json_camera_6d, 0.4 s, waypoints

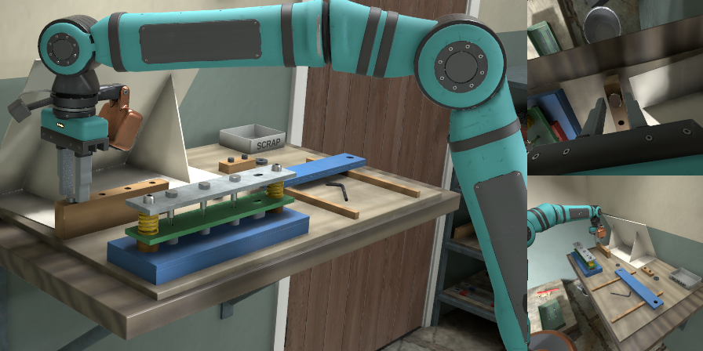R -292 23 1255, -7 95 29, -73 -24 63, 32. Base. Camera 493, 7 -95 -29
{"arm": {"position": [-0.292, 0.023, 1.255], "rotation": [-0.676, 0.170, -0.717, -0.734, -0.244, 0.634], "gripper": 0.032}, "base": [0.000, 0.000, 0.000]}

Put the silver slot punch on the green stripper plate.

{"arm": {"position": [-0.292, 0.027, 1.255], "rotation": [-0.670, 0.173, -0.722, -0.739, -0.250, 0.626], "gripper": 0.000}, "base": [0.000, 0.000, 0.000]}
